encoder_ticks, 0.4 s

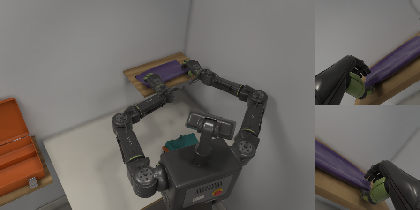R joints 101 48 -107 79 27 -22 76, 733 -277 350, 64 8 -77, 76 11 64, 31, tips 15 24 124, 21 70 125, 4 70 125, -13 70 122, -27 72 109. L joints 90 4 -88 76 12 -78 86, 679 -46 353, 64 6 -76, -76 -9 -64, 31, tips 15 -24 124, 21 -70 125, 4 -70 125, -12 -70 121, -28 -72 109. Torso joints 470. Base. Camera -519 428 1429, 66 -28 -70, -35 -93 5
3202,2594,828,2945,2350,1799,2907,31,15,24,124,21,70,125,4,70,125,-13,70,122,-27,72,109,3068,2093,1048,2910,2190,1156,3028,31,15,-24,124,21,-70,125,4,-70,125,-12,-70,121,-28,-72,109,470,0,0,2048

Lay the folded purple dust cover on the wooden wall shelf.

3246,2603,800,3000,2408,1718,2891,35,15,21,124,21,71,125,4,72,125,-13,73,122,-27,75,109,3073,2127,1068,2968,2234,1158,2993,36,15,-21,124,21,-72,125,4,-72,125,-12,-72,121,-28,-74,109,470,0,0,2048
